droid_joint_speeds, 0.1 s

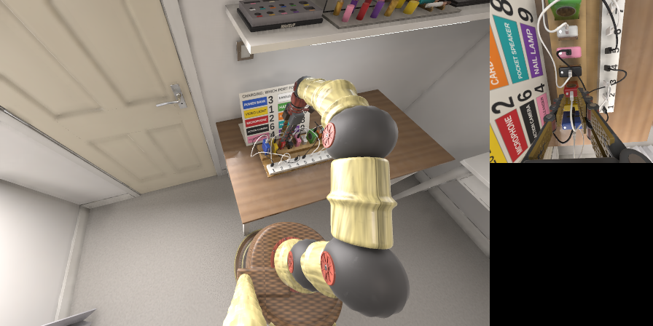R joints 4 -1 58 62 6 63 -112, 611 -12 139, -3 9 -100, -96 -26 0, 27. Torso joints 116. Base. Camera 45 192 812, 51 0 -86, 1 -100 0

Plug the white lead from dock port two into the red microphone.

[0.06, -0.02, -0.10, -0.02, -0.01, 0.15, -0.05, 0.80, 0.000, 0.000, 0.000, 0.00]
